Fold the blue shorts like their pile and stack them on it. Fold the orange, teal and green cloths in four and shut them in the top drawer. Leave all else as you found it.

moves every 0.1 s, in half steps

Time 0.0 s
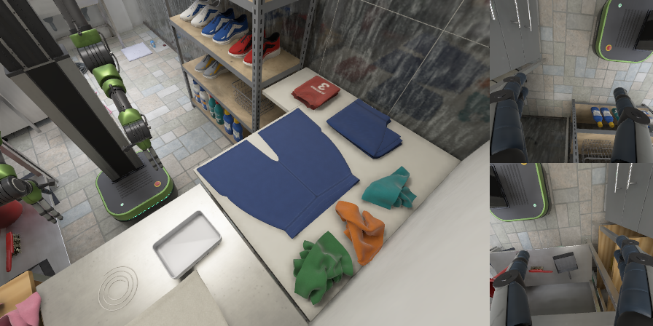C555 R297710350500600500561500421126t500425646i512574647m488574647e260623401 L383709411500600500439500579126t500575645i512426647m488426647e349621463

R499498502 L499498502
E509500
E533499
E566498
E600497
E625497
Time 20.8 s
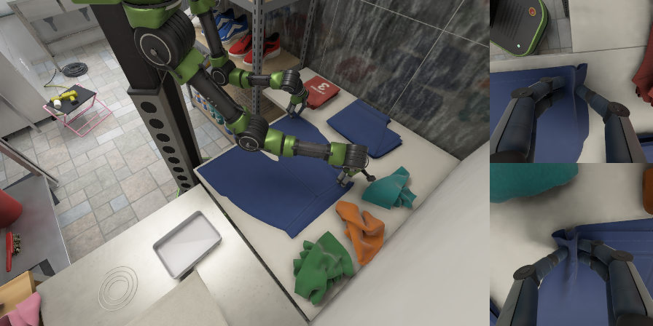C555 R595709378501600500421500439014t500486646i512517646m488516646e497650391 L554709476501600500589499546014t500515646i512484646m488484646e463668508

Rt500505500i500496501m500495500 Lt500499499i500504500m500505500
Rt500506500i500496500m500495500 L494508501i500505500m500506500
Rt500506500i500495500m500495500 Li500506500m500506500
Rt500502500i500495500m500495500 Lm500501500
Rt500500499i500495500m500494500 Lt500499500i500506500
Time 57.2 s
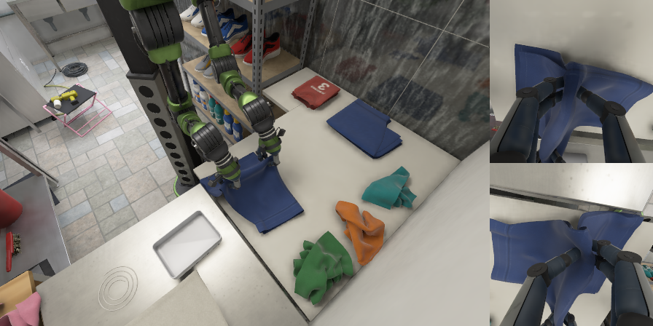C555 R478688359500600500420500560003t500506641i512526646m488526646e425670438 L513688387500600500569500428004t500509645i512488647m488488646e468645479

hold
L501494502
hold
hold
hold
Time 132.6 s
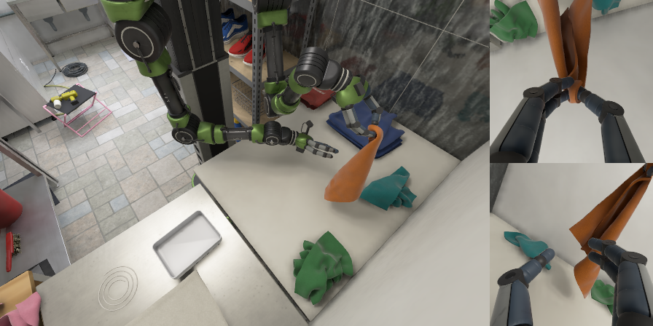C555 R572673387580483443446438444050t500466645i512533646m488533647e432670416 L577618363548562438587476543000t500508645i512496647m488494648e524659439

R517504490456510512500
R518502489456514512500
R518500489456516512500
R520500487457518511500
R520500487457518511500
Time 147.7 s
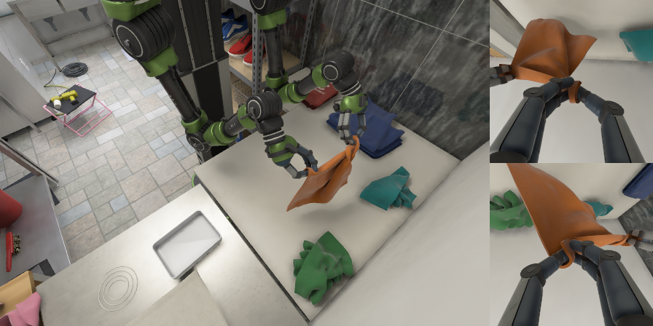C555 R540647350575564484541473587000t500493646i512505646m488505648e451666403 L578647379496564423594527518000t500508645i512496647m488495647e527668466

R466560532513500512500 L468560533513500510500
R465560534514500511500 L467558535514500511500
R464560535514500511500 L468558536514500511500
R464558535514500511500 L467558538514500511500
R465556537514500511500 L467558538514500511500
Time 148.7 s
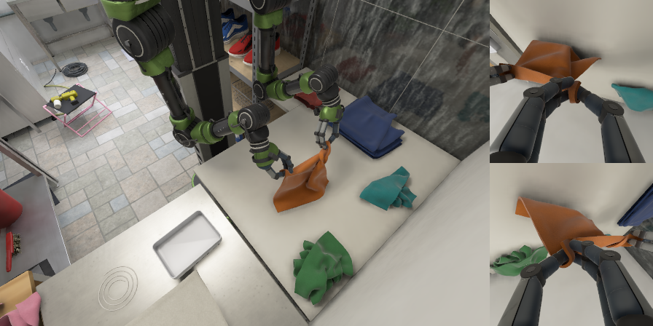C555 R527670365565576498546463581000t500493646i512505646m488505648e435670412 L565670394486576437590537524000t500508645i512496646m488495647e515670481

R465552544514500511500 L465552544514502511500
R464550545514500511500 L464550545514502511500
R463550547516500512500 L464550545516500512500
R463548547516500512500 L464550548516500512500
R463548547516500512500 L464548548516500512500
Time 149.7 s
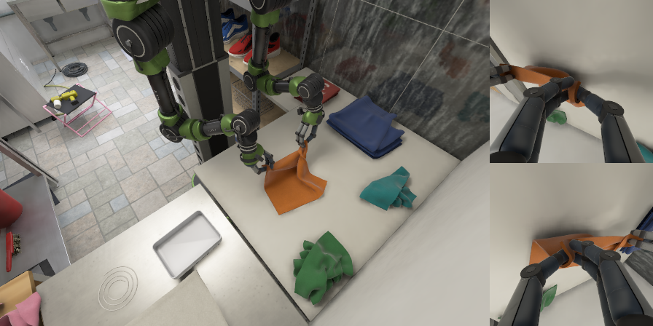C555 R512690383553584513552456573000t500493646i512505646m488505648e420670419 L551690412473584453584545532000t500507645i512496646m488495647e504669496

R460544550511500508500 L460544550511500508500
R459542552511500508500 L462542551511500508500
R460540550511500508500 L462540551511500508500
R465534544510500507500 L467534545510500507500
R471528536508500506500 L472526534
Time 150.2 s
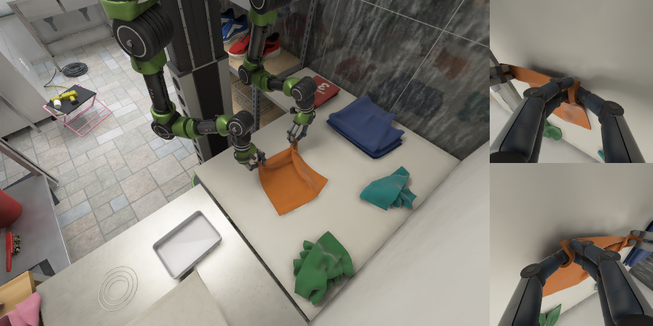C555 R505698393548585520555453569000t500493646i512505646m488505648e412669422 L543698422469586459581547536000t500507645i512496646m488495647e498667504

L481516523505500504500
R490508513 L490508513
hold
L499502502500500500500
hold
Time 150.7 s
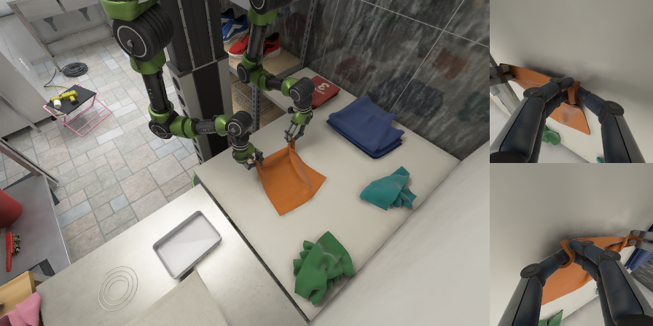C555 R503700395547586521555453569000t500493646i512505646m488505648e409669422 L542700424468586460580547536000t500507645i512496646m488495647e496666507

hold
Lt500476486i500520490m500521489
Lt500486492i500510494m500511493
Lt500506498i500491499m500492498
Lt500520500i500481500m500479499
R499500502 Lt500523501i500478501m500479500
Li500480501m500481501
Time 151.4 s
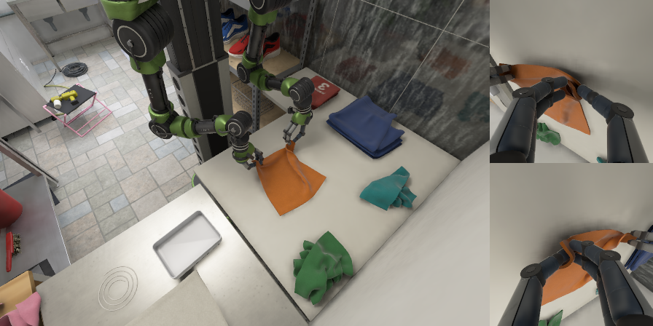C555 R503700395547586521555453569000t500493646i512505646m488505648e409669422 L542700424468586460581547536024t500522645i512482646m488480646e496666507

Lt500507500i500490500m500491500
Lt500501500i500496500m500497500
hold
R500502500 L500498503
R499504502
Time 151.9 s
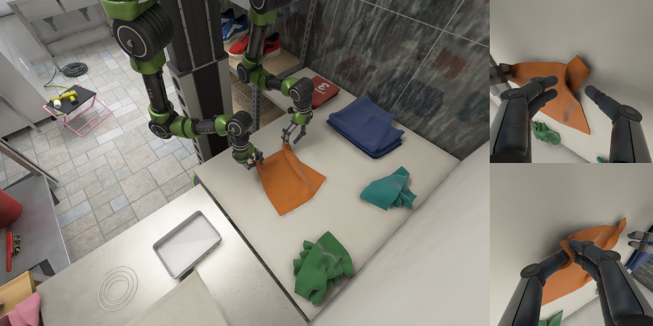C555 R503700395547586521555453569000t500493646i512505646m488505648e409669422 L542700424468586460581547536040t500529645i512472646m488472647e496666507

hold
R497506500 L500496503
R497506500
R499506502 L503496502
R498506503 L505496504
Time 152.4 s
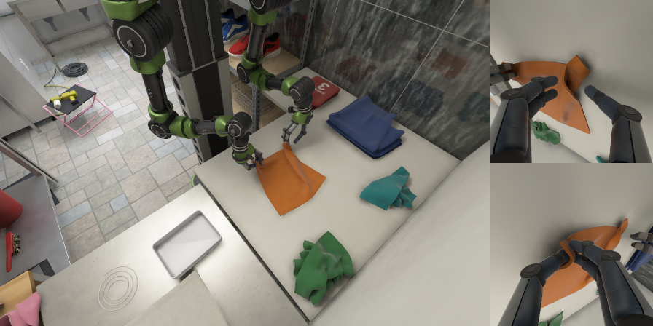C555 R503701395547586521555453569000t500493646i512505646m488505648e408669422 L542699424468586460580547536040t500529645i512472646m488472647e495666507

R498508503 L506494505
R498510503 L510490510
R498510503 L515488514
R498510503 L521484518
R498510503 L525480521
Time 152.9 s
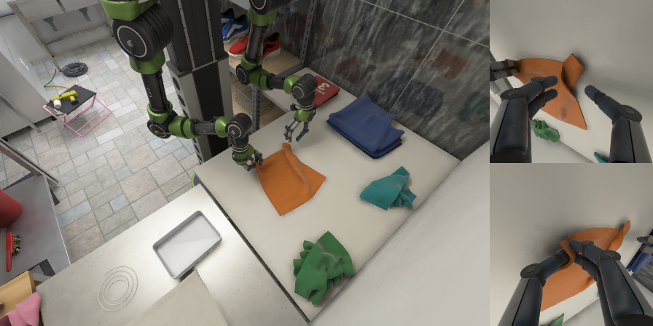C555 R503703396547586521555453569000t500493646i512505646m488505648e408668423 L545697426468586460580547536040t500529645i512472646m488472647e495666505

R498512503 L531476525
R498512503 L533474527
R498512503 L531476525
R496510502 L526480522
L516486515
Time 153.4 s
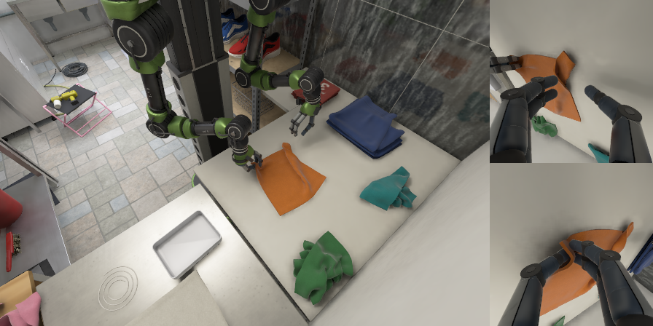C555 R503705396547586521555453569000t500493646i512505646m488505648e406668423 L551693431468586460580547536040t500529645i512472646m488472647e494667500

hold
hold
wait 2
Rt500522487i500484492m500482490 L503498500500502497500
Rt500505495i500499497m500498496 L507496500499506494500
Rt500485499i500517500m500516499 L513492500500510490500
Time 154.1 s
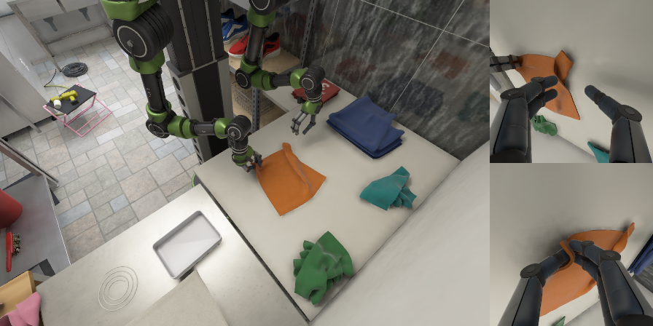C555 R502706396547586521555453569000t500493645i512505646m488505647e406668423 L552692432468586460581546535040t500529645i512472646m488472647e494667499

Rt500478500i500523500m500522499 L518488499501512488500
R497498500t500476501i500524501m500524500 L521486498501514486500
Rt500487501i500513501m500514501 L525484496502514484500
R497496500t500496500i500504500m500505500 L526484495502516484500
R496496499 L525484493502516484500
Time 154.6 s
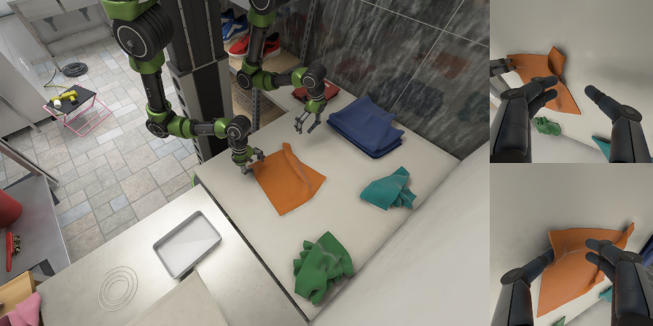C555 R502705396547586521555453569042t500470645i512529647m488529647e406668423 L557689431473589463588538528040t500529645i512472646m488472647e496668498

R497496498i500499500 L523486492502516484500
R495496496 L524484491502516484500
R491494496 L526484489503518482500
R486492492 L527482487505520484500
R478488486 L526482485506522485500
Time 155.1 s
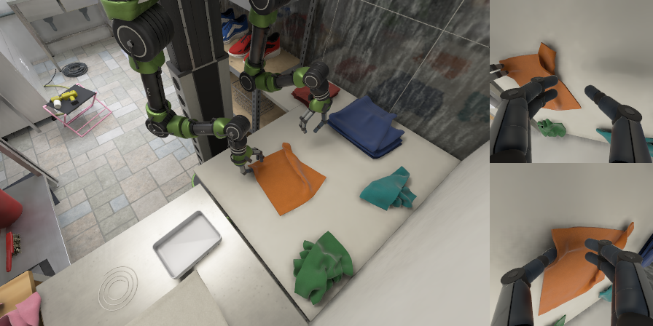C555 R501705395547586521555453569041t500471645i512528646m488528646e406668424 L562687429479592468594528517040t500529645i512472646m488472647e500668495

R471484479 L527482483509524484500
R466480475 L525482479509524484500
R465478474 L524484478509524484500
R467470473495494504500 L521484478507524483500
R473464473490488507500 L519486477505526484500
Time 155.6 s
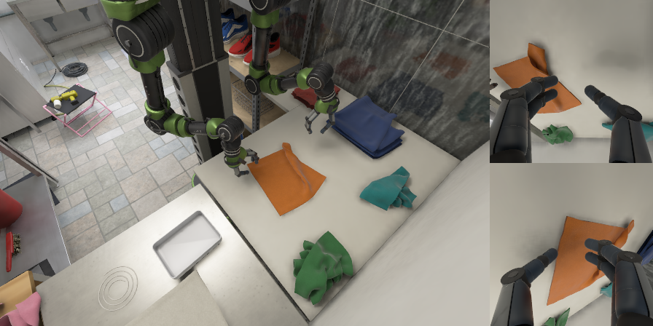C555 R495701390547586521555453569041t500471645i512528646m488528646e404667427 L567684425484596477598517503040t500529645i512472646m488472647e506670491

R482454467484482511500 L517486477505526484500
R489446462483480513500 L517488477505526484500
R495436456482480514500 L515488479505526484500
R500430453482480514500 L514490481504526485500
R502434457486482512500 L510492483504522488500
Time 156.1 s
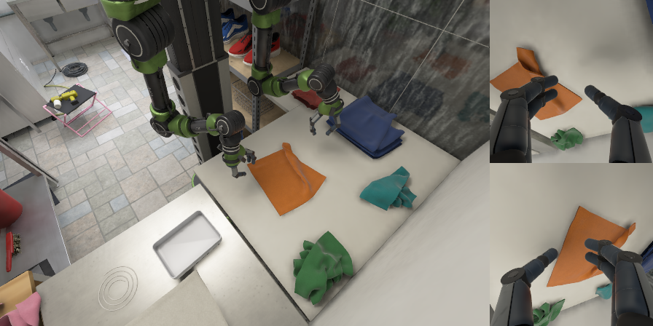C555 R493690382537591517549465580041t500471645i512528646m488528646e411669424 L571681421491598482599506486040t500529645i512472646m488472647e509670488

R503446465488486509500 L508494486503518490500
R501464478
R500480490495496504500
hold
L499498502
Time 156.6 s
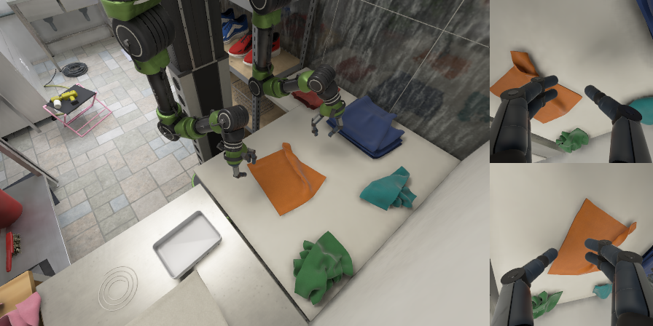C555 R493683378532594514545472585041t500471645i512528646m488528646e418670421 L572681419494599484598502478040t500529645i512472646m488472647e510670487

hold
hold
hold
R518500496503510492500 L486498485491490508500
R537498490505520484500t500504499i500497499m500497499 L474498468481480516500t500497499i500503499m500503499
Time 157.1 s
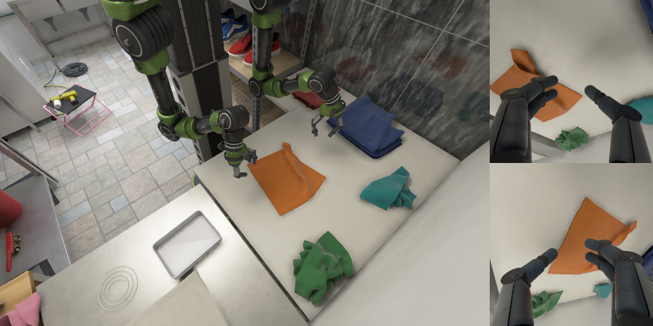C555 R495683377534593514546471584040t500471645i512528646m488528646e419670420 L571681418493598482598504480040t500529645i512472646m488472647e510670487

R552498486507530478500t500501500i500500501m500500501 L464496454473472523500t500501500i500500501m500501500
R559498484506534475500t500504499i500497499m500497499 L462494450471468526500t500496499i500503499m500504499
R559498484506534475500t500499501i500500501m500500501 L465494449470468527500t500493499i500506499m500506499
R559496484506534475500 L466492452470468527500t500500501i500501500m500500501
R555496483506534475500 L467492453470466527500i500498501m500498501
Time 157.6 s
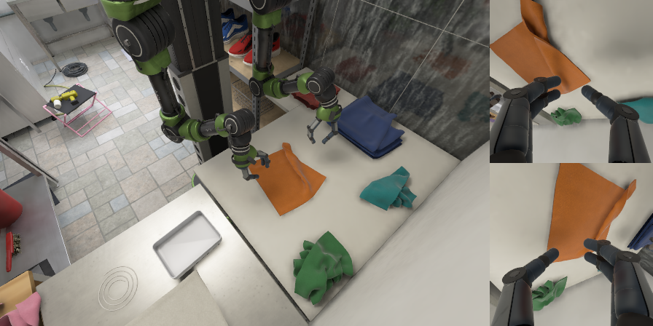C555 R507683374551586508558459571038t500472646i512527647m488527647e422670418 L565680407482590461598519499032t500525645i512476646m488476646e510670487

R555496483506536475500 L469492455471466529500
R551496481509536474500 L471490456473466530500
R551494481511536476500 L475488457475466531500
R551492478511536476500 L477484458475464531500
R549492477512536477500 L478482459476464532500
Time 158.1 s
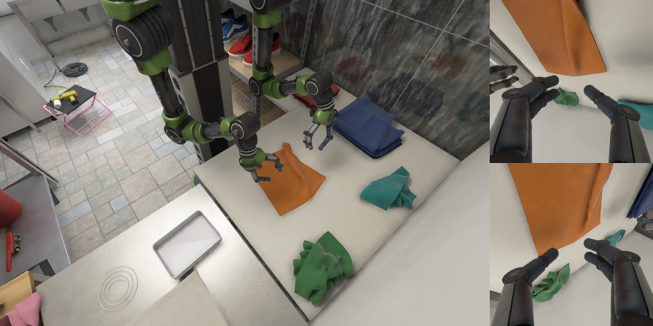C555 R518682369565576499565445552038t500472646i512527647m488527647e426670416 L559677398477577441590539517037t500528646i512473647m488473647e510670487

R547492477512538477500 L479482462476464532500
R544492478511538478500 L480482463476464532500
R542492477511538478500 L483484465479464532500
R539492477513538480500 L485484466479464532500
R538492476515538479500 L488484469482464531500
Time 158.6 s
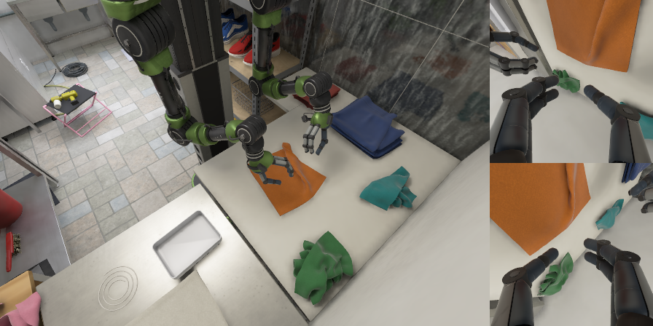C555 R527680364574566487566431530038t500472646i512527647m488527647e429670414 L556674390479562425574561530037t500528646i512473647m488473647e510670488

R538492476515538479500 L490484470483464533500
R535494476515538479500 L490484473485464534500
R533494475517538480500 L492484474485462534500
R532494477517538480500 L492486477487462535500
R529494474516538482500 L495490479487462535500
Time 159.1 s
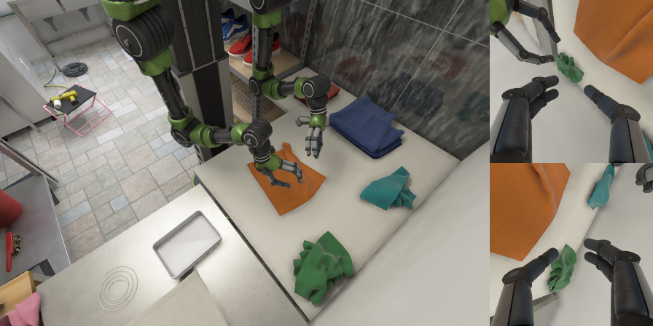C555 R534679359577558474561421504038t500472646i512527647m488527647e433670412 L555671384487550414549578538037t500528646i512473647m488473647e510670488

R525496476516538482500 L497494483487462535500
R523498475517538483500 L498496486489462534500
R522500477520540483500 L500498487491462536500
R521502475522540484500 L501498488494462535500
R519502477521540485500 L501500488494462535500
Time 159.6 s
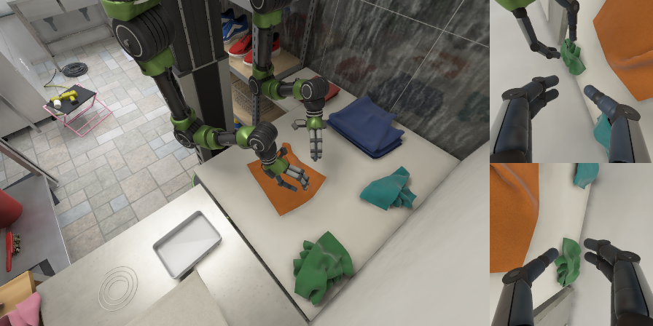C555 R539679354575554461549416479038t500472646i512527647m488527647e437669410 L555670381499542409518589542037t500528646i512473647m488473647e510670488

R518502479521540485500 L500500490494462535500
R517502480521540485500 L500500493494462535500
R515504484521540485500 L498500496494462535500
R513504482522540487500 L498502499497462535500
R514504485524540488500 L497506500499462534500
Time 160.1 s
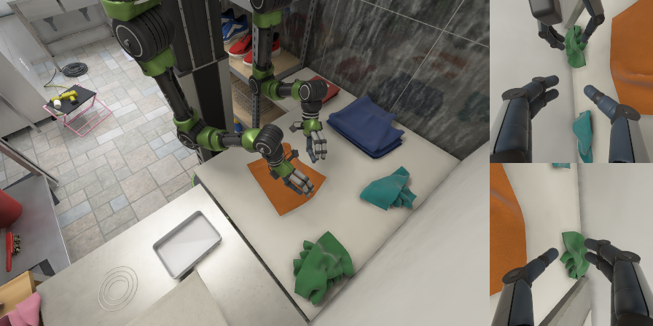C555 R542680349567554449532417455038t500472646i512527647m488527647e440669408 L556670380514541410485591539037t500528646i512473647m488473647e510670489

R512506484526540489500 L498510503501462536500
R511510486526540489500 L496514505503462537500
R510512487526540489500 L497516508503462537500
R507512490526540489500 L496518509504462535500
R505514494526540489500 L496520509505462536500
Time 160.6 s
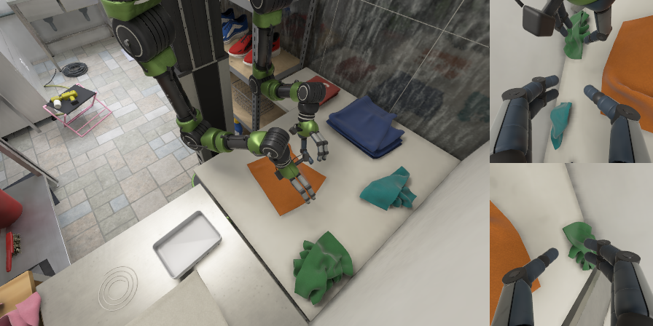C555 R544682346556559442511425435038t500472646i512527647m488527647e444668406 L556674381526547416454583532037t500528646i512473647m488473647e510670489

R504514495527540490500 L493520510507462535500
R503514500528540493500 L490520510508462536500
R503514500528540493500 L489522512509464534500
R502516504529540494500 L486524515511464536500
R502516504529540494500 L486526519511464536500
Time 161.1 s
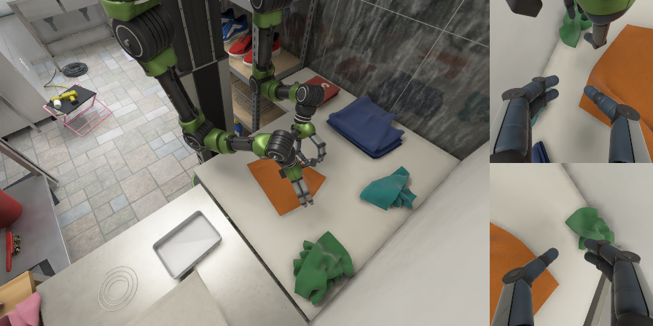C555 R545686346542568440488439422038t500472646i512527647m488527647e447667405 L555679383534559427429567521037t500528646i512473647m488473647e510670489

R504516505529540494500 L481526523511462536500
R505516506529540494500 L479526525512462534500
R504516508531538495500 L478526526515462534500
R504516511532538497500 L477526525517464535500
R503516512531538498500 L473526527518464533500
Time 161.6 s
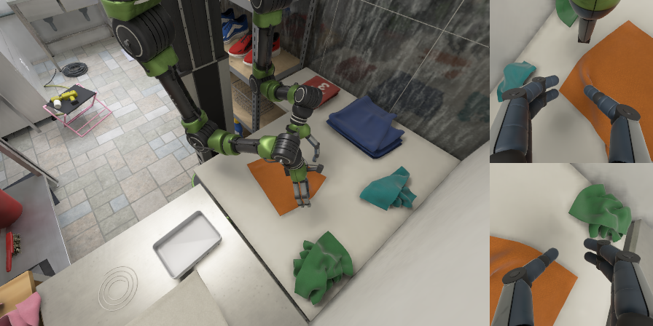C555 R546689347529579446464456418038t500472646i512527647m488527647e451666403 L551684388535573442412547506037t500528646i512473647m488473647e510670489

R504516515533540499500 L470526527519464534500
R505516521533540499500 L467526531521464533500
R504514525533540499500 L465524531521466533500
R504514528533538499500 L463522533521466533500
R506510529534538501500 L459520535521466533500
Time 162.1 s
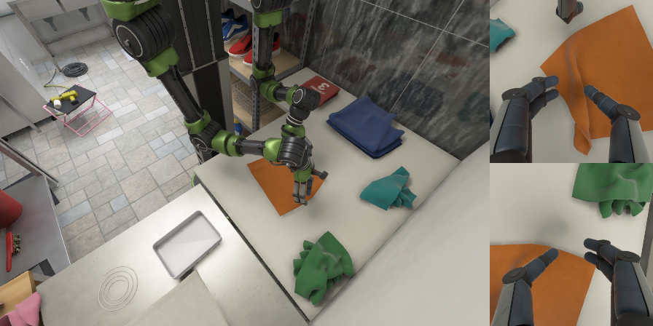C555 R547693352516590458442474422038t500472646i512527647m488527647e455664401 L544690394529587461404526488037t500528646i512473647m488473647e510670489

R506506532534538501500 L457518538523466532500
R508504536536538502500 L453514540525466531500
R509502542536538505500 L447510545527466530500
R513500547536538505500 L441506546527466530500
R513498547536536505500 L441506546527468530500
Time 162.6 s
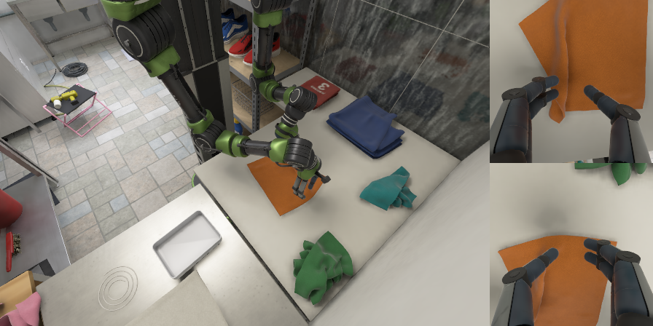C555 R548694360505598479424490436038t500472646i512527647m488527647e458662399 L534693403516597482405510469037t500528646i512473647m488473647e510670491

R512500544536536505500 L446508542527468530500
R509504534535534503500 L459512532527470527500
R506506522530530503500 L472516521524474525500
R503506512520522503500 L482514511517482517500
R500504507512512501500
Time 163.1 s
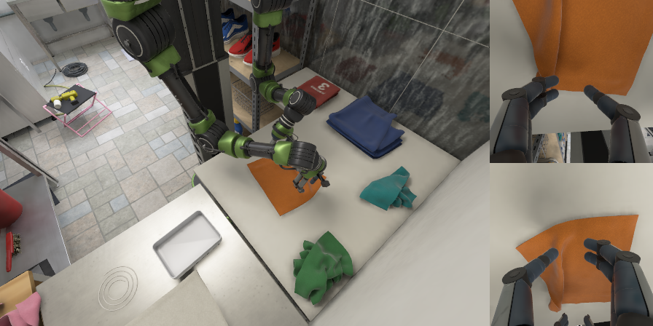C555 R550695365500600498413499451038t500472646i512527647m488527647e461661398 L527695408501600499411501453037t500528646i512473647m488473647e510670491

hold
hold
hold
hold
R498542499 L500542500
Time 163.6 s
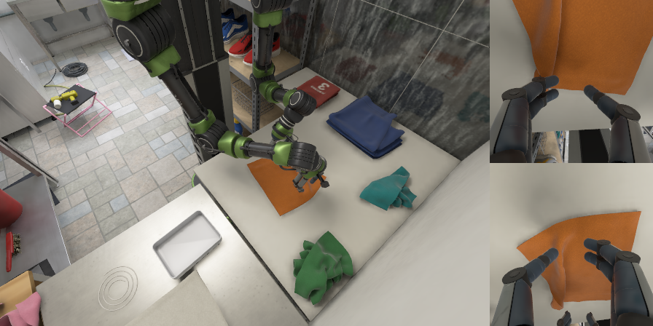C555 R550695366500600500412500453038t500472646i512527647m488527647e461661397 L527696408500600500412500453037t500528646i512473647m488473647e510670491

R498580499 L500578500
R497580500 L499578502
R497550500
L498520503
hold
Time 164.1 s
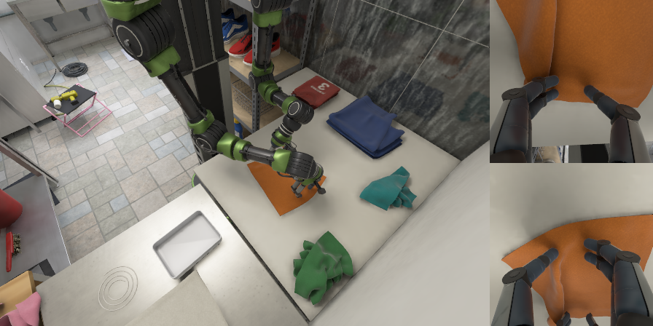C555 R550707366500600500412500452038t500472646i512527647m488527647e459662398 L527706408500600500412500453037t500528646i512473647m488473647e509670494

hold
hold
R500506503 L500506500
R500512503 L500512500
R502516504 L500516503
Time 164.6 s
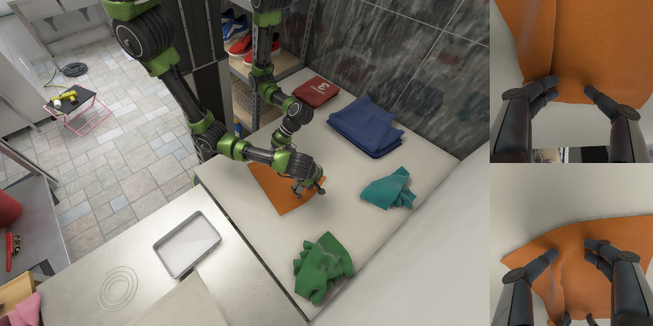C555 R550708366500600500412500452038t500472646i512527647m488527647e459662398 L527708408500600500412500453037t500528646i512473647m488473647e509670494

R503516502 L500516503
R503512502 L500512503
hold
hold
Ri500500499m500499499 Lm500499500
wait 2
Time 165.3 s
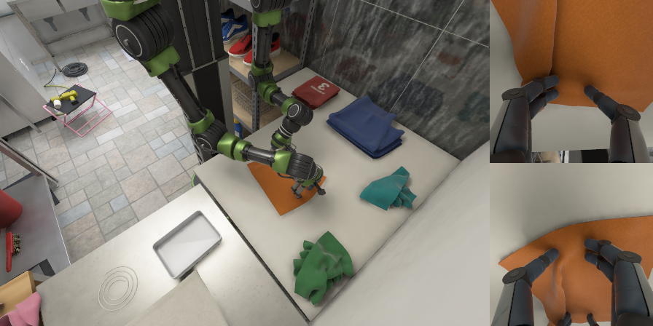C555 R551709366500600499412500452038t500473645i512527646m488527646e460662398 L527709408500600500412500453037t500528646i512473647m488474646e508669494

Rt500504500i500496500m500496500 Lt500496500i500504500m500503500
Rt500505500 Lt500495500i500505500m500504500
R497506500t500505500 Lt500495500i500505500
Rt500505500i500496501m500496501 L499506502t500495500i500505500m500504500
Rt500505500i500496500 Lt500495500i500505500m500504500
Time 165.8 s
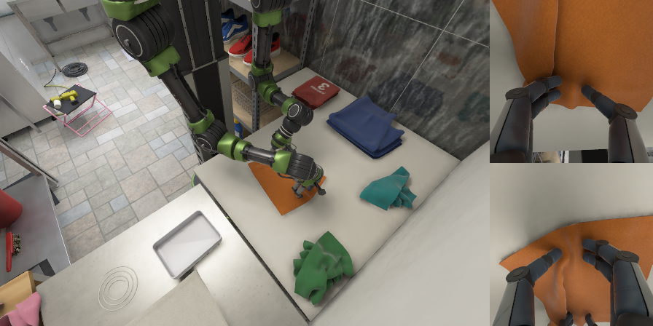C555 R551709366500600499412500452029t500478645i512524647m488524646e460662398 L528709408500600500412500453028t500523646i512478647m488477646e508669494

Rt500505500i500496500m500496500 Lt500495500i500505500m500504501
Rt500505500i500495500m500495500 Lt500495500i500505500m500504501
Rt500505500m500495500 Lt500495500i500505500m500504500
Rt500505500i500496500m500495500 Lt500495500i500505500m500505500
Rt500505500i500495500m500495500 Lt500495500i500505500m500505500
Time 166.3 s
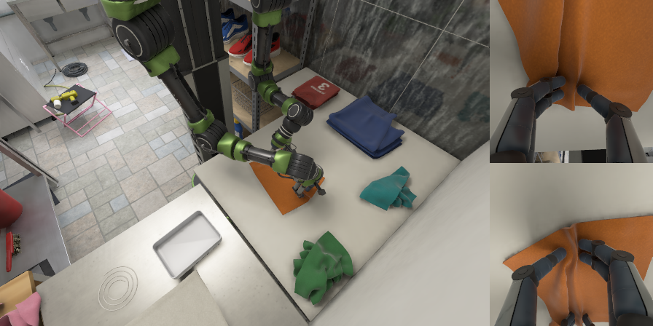C555 R551709366500600499412500452017t500485645i512518646m488518646e460662398 L528709408500600500412500453016t500517645i512484647m488483646e508669494

Rt500505500m500495500 Lt500495500i500505500m500505500
Rt500505500i500496500 Lt500495500i500505500m500505500
Rt500505500i500496500m500496500 Lt500495500i500506500m500505500
Rt500505500i500495500m500496500 Lt500495500i500506500
Rt500505500m500496500 Lt500495500i500506500m500505500
